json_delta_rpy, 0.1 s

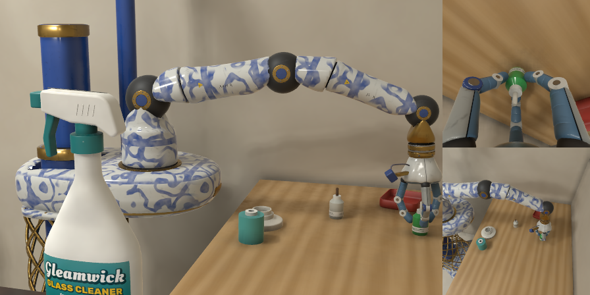R 721 33 838, 6 -2 -100, -17 98 -3, 31, tips 0 -24 146, 21 12 146, -20 11 146. Base. Camera 604 -1340 1285, -25 94 -21, 97 26 0

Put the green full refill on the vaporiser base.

{"arm": {"position": {"x": 0.0, "y": 0.0, "z": 1.2}, "grip": 0.11}}
